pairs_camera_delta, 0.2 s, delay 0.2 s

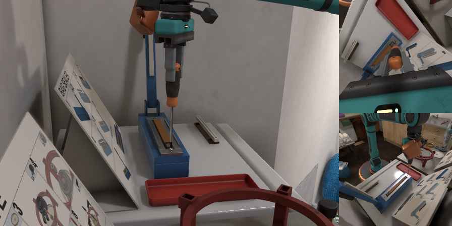R 10 -87 830, -3 95 30, -41 26 -88, 31. Camera 429, 2 -95 -31

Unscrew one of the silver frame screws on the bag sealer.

position x=-2 y=+0 z=-2 rotation rx=-1.5 ry=+57.3 rz=+17.9 grip=-9
